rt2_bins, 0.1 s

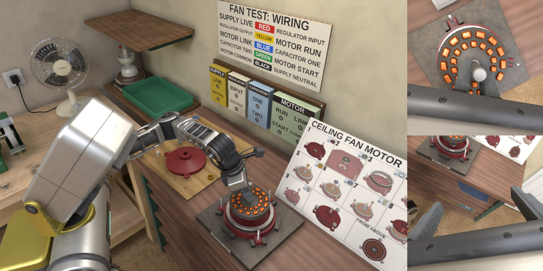R 269 -259 263, 66 46 -59, 74 -52 42, 110. L 504 67 129, 37 -9 -93, -24 -97 0, 14. Base. Camera 267 -515 831, 15 78 -60, 97 -24 -7

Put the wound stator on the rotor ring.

0 128 128 128 128 128 128 0 128 128 126 128 128 128 255 128 128 128
